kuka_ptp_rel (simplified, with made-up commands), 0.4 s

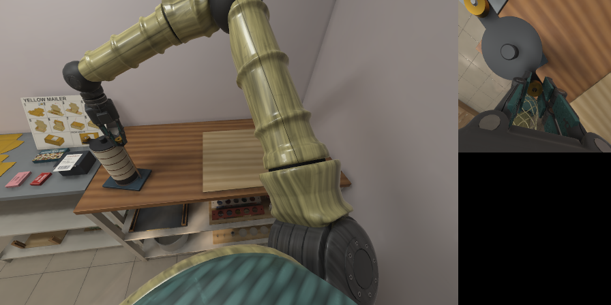R joints 131 24 45 94 -52 -67 -123, 785 -100 273, 1 0 -100, -17 -98 0, 24. Torso joints 673. Base. Head -44 43. Camera 110 -58 676, 53 -51 -68, -69 -72 0

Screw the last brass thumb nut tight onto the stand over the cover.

PTP_REL {A1 3.54, A2 -4.32, A3 -7.05, A4 0.02, A5 6.82, A6 4.60, A7 34.33}
GRIP(21.0)
SET_torso({t1 1.4})
